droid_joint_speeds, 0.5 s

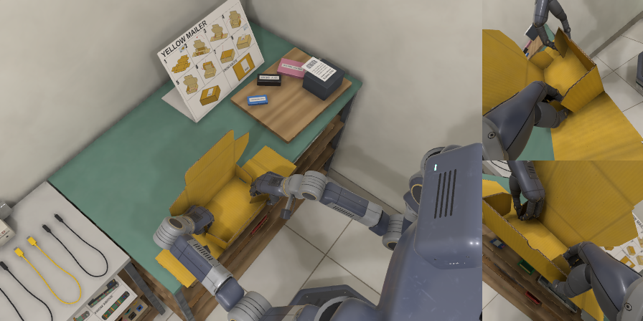R joints 18 3 -35 105 -5 -63 9, 477 -94 830, 14 3 -99, 98 17 14, 31, tips 15 23 125, 21 73 125, 4 65 125, -13 67 122, -28 90 109. L joints 9 42 -16 51 49 -84 -88, 568 102 797, 9 -2 -100, -3 100 -2, 0, tips 16 -46 122, 21 -60 124, 4 -60 125, -12 -60 121, -28 -60 109. Torso joints 590. Base. Camera 148 424 2039, 33 -41 -85, -78 -63 0

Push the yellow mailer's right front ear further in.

[-0.03, -0.01, -0.02, 0.00, -0.05, 0.00, 0.06, 0.74, -0.001, 0.002, 0.001, 0.000, 0.000, 0.000, 0.000, -0.016, 0.000, 0.000, -0.018, 0.000, 0.000, 0.000, 0.000, 0.00, 0.00, 0.00, 0.00, 0.00, 0.00, 0.00, 1.00, 0.000, 0.000, 0.000, 0.000, 0.000, 0.000, 0.000, 0.000, 0.000, 0.000, 0.000, 0.000, 0.000, 0.000, 0.000, 0.000, 0.000, 0.000, 0.000]
